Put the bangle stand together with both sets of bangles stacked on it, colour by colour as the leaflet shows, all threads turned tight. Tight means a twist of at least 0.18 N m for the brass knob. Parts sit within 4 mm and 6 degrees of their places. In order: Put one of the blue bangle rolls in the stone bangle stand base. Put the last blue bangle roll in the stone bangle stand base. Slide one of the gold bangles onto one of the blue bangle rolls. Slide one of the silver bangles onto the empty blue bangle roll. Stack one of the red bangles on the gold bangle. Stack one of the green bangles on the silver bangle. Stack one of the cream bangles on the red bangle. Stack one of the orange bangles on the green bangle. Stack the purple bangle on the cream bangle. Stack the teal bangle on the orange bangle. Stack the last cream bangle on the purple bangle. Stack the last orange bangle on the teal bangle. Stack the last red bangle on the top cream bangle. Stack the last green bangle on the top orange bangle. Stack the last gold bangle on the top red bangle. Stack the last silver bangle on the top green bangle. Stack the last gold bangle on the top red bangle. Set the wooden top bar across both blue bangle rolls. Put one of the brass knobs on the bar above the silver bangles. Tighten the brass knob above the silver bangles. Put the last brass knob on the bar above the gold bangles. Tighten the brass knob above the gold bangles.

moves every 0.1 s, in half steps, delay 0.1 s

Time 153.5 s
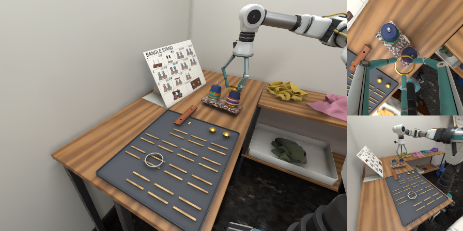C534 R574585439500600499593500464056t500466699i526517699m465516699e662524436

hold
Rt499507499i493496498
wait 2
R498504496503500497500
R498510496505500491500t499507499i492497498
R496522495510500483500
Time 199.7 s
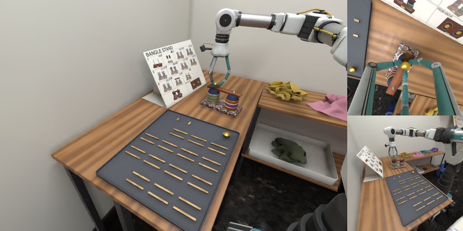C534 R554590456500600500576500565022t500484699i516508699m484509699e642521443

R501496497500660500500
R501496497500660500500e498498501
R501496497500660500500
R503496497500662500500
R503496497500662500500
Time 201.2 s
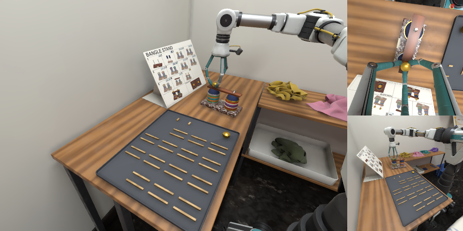C534 R554590456500600500413500451022t500484699i515509699m483509699e642521442

Ri501500500m500501500
R501498497502514499500t500499500i501501500m499501500
R501498497502450499500t500498500i501502500m498500500
R499498498500398500500t500497500i501502500m498500500e504498500
R499498498500364500500t500497500i503502500m497501500
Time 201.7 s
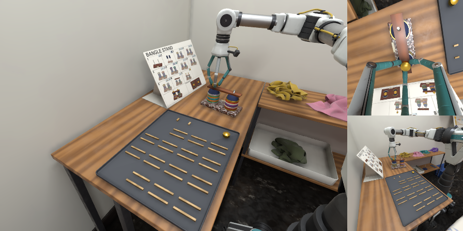C534 R554590456500600500403500475028t500481699i518510699m481511700e642521442

R499496498500348500500t500497500
R499496498500342500500t500497500
R499496498500340500500
R499496498500338500500e500498500
R499498498500338500500
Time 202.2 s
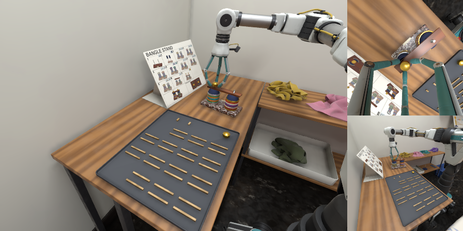C534 R554590456500600500473500404035t500476699i521512699m478512700e642521443

R498496496502338499500
R498498496502340499500
R498498496502340499500
R500498496500340500500e500500500
R500496496500338500500
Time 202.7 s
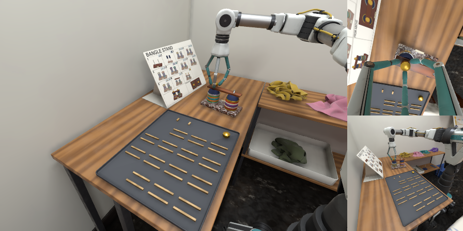C534 R554590456500600500574500433035t500476699i521512699m478512700e642521443

R500496496500338500500
R500496496500338500500
R500498496500338500500
R502498495500340500500e500500500
R502498495500340500500
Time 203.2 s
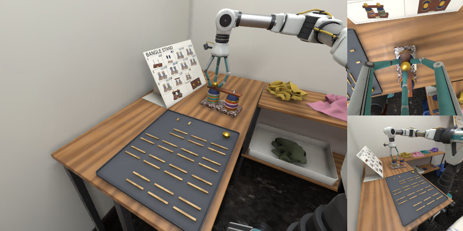C534 R554590456500600500593500538035t500476699i521512699m478512700e642521443

R503496497500340500500
R503498497500338500500
R503498497500338500500
R501496497500338500500e500498500
R501496497502340499500
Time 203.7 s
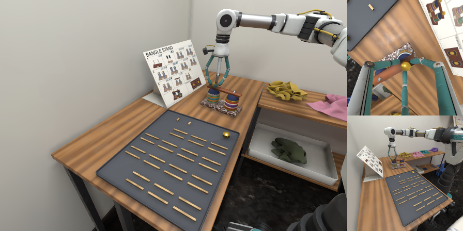C534 R554590455500600500507500600035t500476699i521512699m478512700e642522443

R501496497502340499500
R501496497500352500500t500504500i496498500m506498499
R501498497499376498500
R502496499500412500500t500504500i496498500m505498500
R501498497500450500500t500504500i496498500m499500500
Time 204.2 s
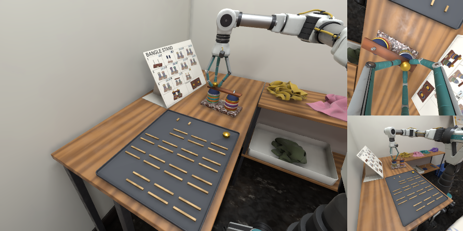C534 R554590456500600500420500560028t500480699i518510700m482510699e642522442

R501496497500476500500t500503499i495497498m505497498
Rt500507498i489494496m512494496
Rt500509497i487491495m516492495
Rt500509497i487492495
R501496497500504500500m514493495
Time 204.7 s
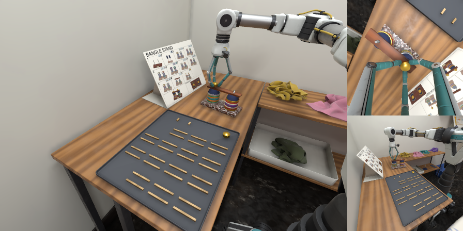C534 R554590456500600500411500546024t500482699i516509699m484509699e642522442

R500496496500526500500
R500496496500554500500
R500496496500594500500e498494501
R500496496500624500500
R500496496500646500500i486495495m513491495
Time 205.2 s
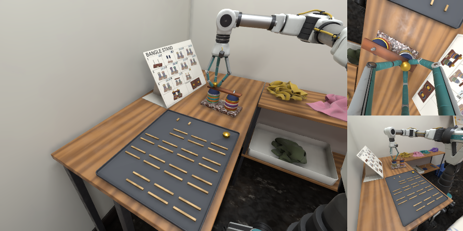C534 R554590456500600500431500572023t500483698i516508699m484510699e642522443

R500496496500656500500
R500496496502660499500
R498496496502662499500t500509497i483494494m515489494e498498501
R498496496502662499500t500511496i480492493m516488493
R499496498501662502500t500513496i478491492m518486492
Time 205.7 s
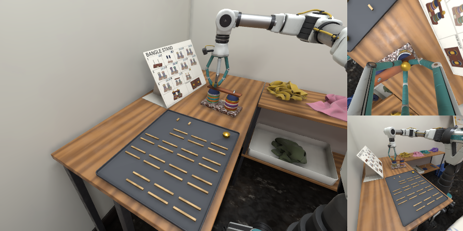C534 R554590455500600500530500595023t500483698i516509699m484510699e642521443

R501496497501662502500
R501496497501662502500t500512496i478492492
R501496497500662500500e500496500
R501496497500660500500
R501496497500660500500
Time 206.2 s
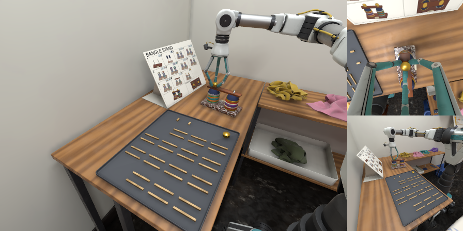C534 R554590456500600500599500515023t500483698i516508699m484509699e642521443

R501496497501660502500
R501496497501662502500
R501496497500662500500e500498500
R501496497500662500500t500511496i481494493m517489493
R501496497500662500500t500513496i479493493m519488493
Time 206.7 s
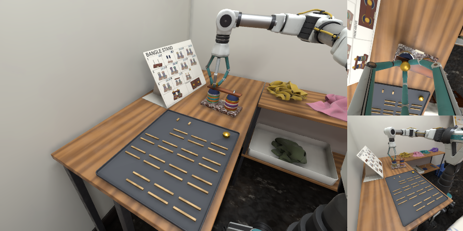C534 R554590456500600500557500418023t500483698i516508699m484509699e642521443

R500496496500662500500
R500496496500662500500i479493492
R500496496500660500500m519488492e504498500
R502496495500660500500
R500496496500660500500
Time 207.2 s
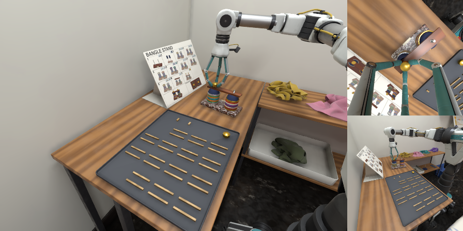C534 R554590456500600500452500412023t500483698i515509699m484509699e642521443

R500496496500658500500t500510497i484495495m515491495
R500496496500638500500t500503499i495498498m505497498
R501496497500606500500t500499500i501500500m499500500
R501496497500544500500t500499500i501501500m499500500
R501496497500484500500t500499500i501501500m499501500e502496499
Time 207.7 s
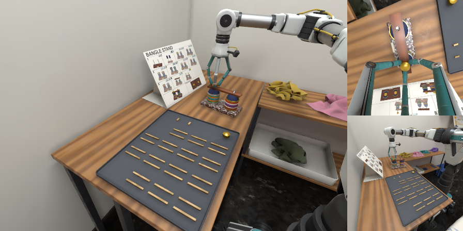C534 R554590456500600500401500488026t500481698i517508699m482510699e642521443

R501498497502420499500t500498500i501502500m498501500
R502498499502378499500t500498500
R501498497500354500500
R500498500500344500500t500499500i502501500m499501500
R499498498500340500500t500498501i502501500m499501500e498500501
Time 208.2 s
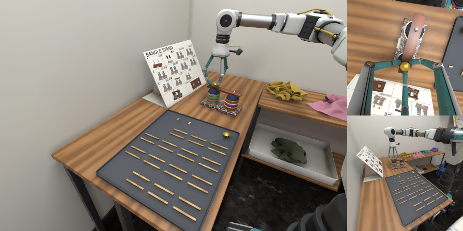C534 R554590456500600500427500432030t500479698i519510699m480511699e642521442

R499496498500338500500t500498501i502501500
R498496496500338500500
R498496496500340500500t500499500
R498498496502340499500
R498496496502340499500e500498500
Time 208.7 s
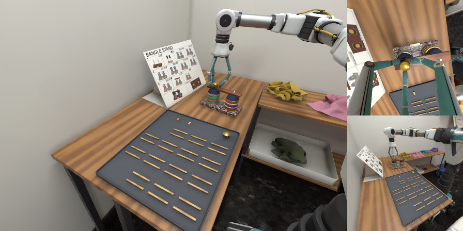C534 R554590456500600500528500404035t500476699i521512699m479512699e642521443

R498496496502338499500
R500498496500338500500
R500498496500338500500
R500498496500340500500
R500496496500340500500e500498500
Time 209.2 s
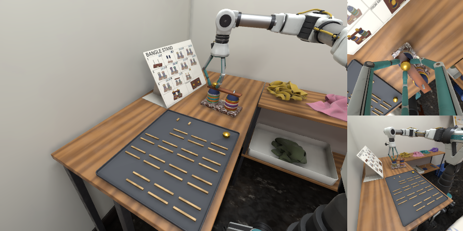C534 R554590456500600500599500483035t500476699i521512699m479512699e642521443

R500496496500340500500
R500496496500338500500
R503498497500338500500
R503498497500338500500
R503496497500340500500
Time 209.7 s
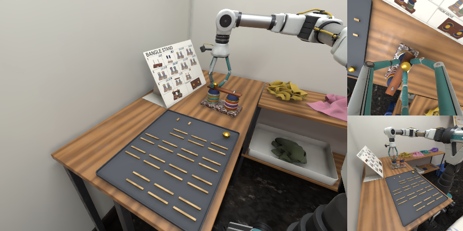C534 R554590455500600500559500581035t500476699i521512699m479512699e642521443

R503496497500340500500e500498500
R503498497502340499500
R501496497500338500500
R501496497500342500500t500502500i498499500m502499500
R501496497499364498500t500504500i496498500m504498500
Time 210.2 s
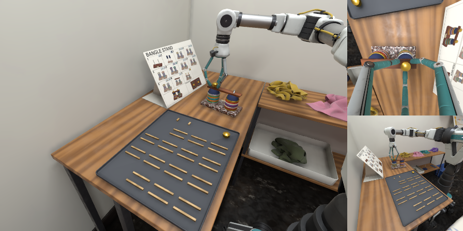C534 R554590455500600500454500589035t500476699i521512699m479512699e643521442

R501498497502392499500t500504500m504498500
R501498497502432499500t500504500i497498500m504498500
R501498497500464500500t500504500i496498500m499500500
R501496497t500503499i496498499m505497498
Rt500506498i491494497m512494496
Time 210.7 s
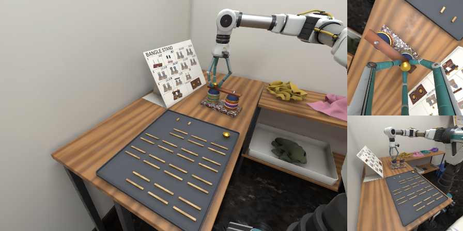C534 R554590455500600500412500547026t500482699i516510699m482510700e642522442

Rt500510497i487492495m516492495
hold
R501496497500514500500t500510497i487492495m515493495
R500496496500536500500i486492495e500494500
R500496496500572500500m516492495
R500496496502610499500t500510496i485492494m516491494
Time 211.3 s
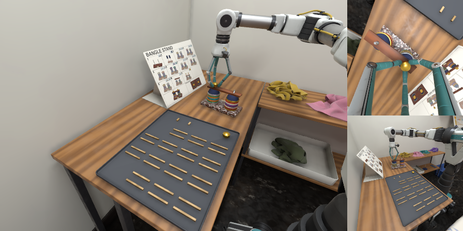C534 R554590456500600500415500552023t500483699i516509699m484510699e642522442

R500496496502638499500i484493494m515490494
R498496496501652502500t500509497i483494494
R498496496501658502500t500508498i485495495m512490495e498498501
R498496496501660502500i484495495m513490495
R498496496500662500500t500511497i482494494m516489494
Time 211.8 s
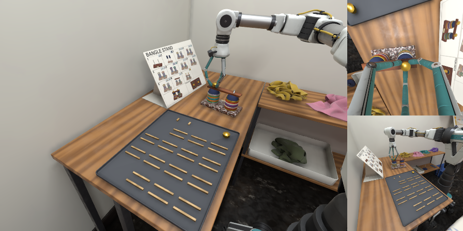C534 R554590455500600500486500599023t500483698i517508699m484510699e642522443

R499496498500662500500t500509497i484495495m514490495
R501496497500662500500t500510497i482494494m516489494
R501496497500662500500t500512496i480492493m518488493e498498501
R501496497501662502500t500513495i479492492m519487492
R501496497501660502500t500513496
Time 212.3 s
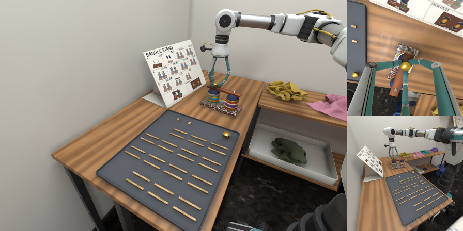C534 R554591456500600500583500556023t500483698i516508699m484510699e642521443

R501496497501660502500i478493492
R501496497500660500500
R501496497500662500500e500496500
R501496497500662500500
R501496497500662500500
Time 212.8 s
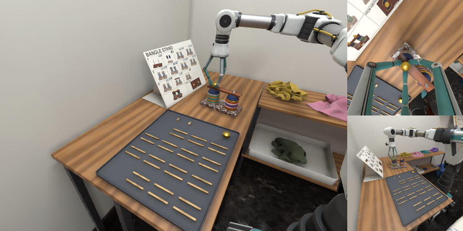C534 R554591456500600500587500451023t500483698i516508699m484509699e642521443

R503496497500662500500
R503496497500660500500
R503496497500660500500e500498500
R502496495500660500500
R502496495500662500500
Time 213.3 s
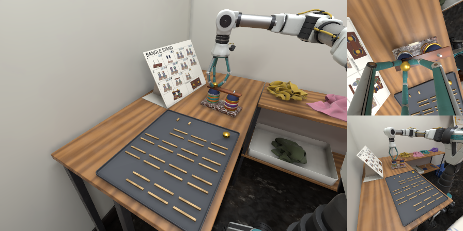C534 R554591456500600500495500400023t500483698i516508699m484509699e642521443

R500496496500662500500
R500496496500662500500
R500496496500648500500t500507498i489497497m510494497
R500496496502624499500t500499500i499500500m500500501e500496500
Ri501500500m499500500
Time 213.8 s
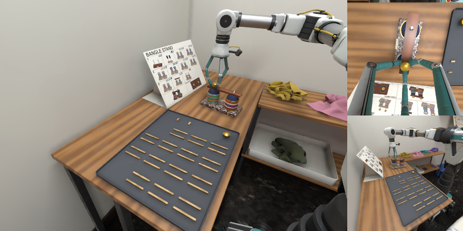C534 R554591456500600500408500460023t500483698i516508699m484509699e642521442

R501496497500514500500t500499500i501501500m499500500
R501498497500450500500t500498500i501502500m498500499
R502498499500398500500t500497500i502502500
R500498500500364500500m498501500
R499496498500348500500t500498500i502501500
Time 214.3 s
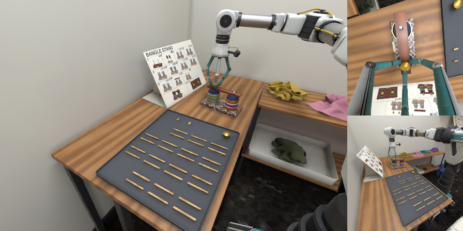C534 R554591456500600500406500467029t500479699i518510699m481510699e642521442

R499498498500342500500t500498500i501501500m499501500e498498501
R499496498500340500500t500498501i501501500m499501500
R499496498500338500500i501501500
R499496498500338500500
R498498496500338500500
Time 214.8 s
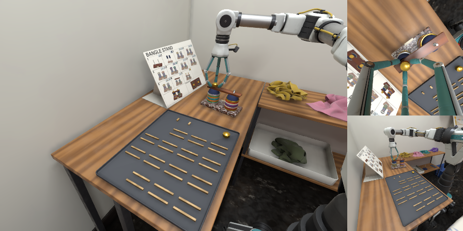C534 R554591456500600500484500401035t500476699i521511699m479512699e642521443

R498498496502338499500
R498498496502340499500e498498501
R500496496500340500500
R500496496500340500500
R500496496500338500500
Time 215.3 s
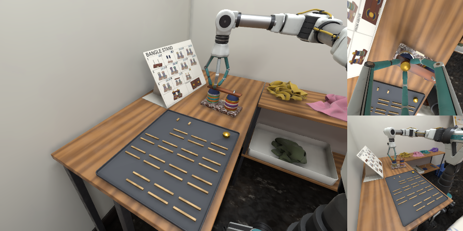C534 R554591456500600500582500442035t500476700i521512699m479512699e642521443

R500498496500338500500
R500498496500338500500e500498500
R502498495500340500500
R500496496500340500500
R502496495500340500500
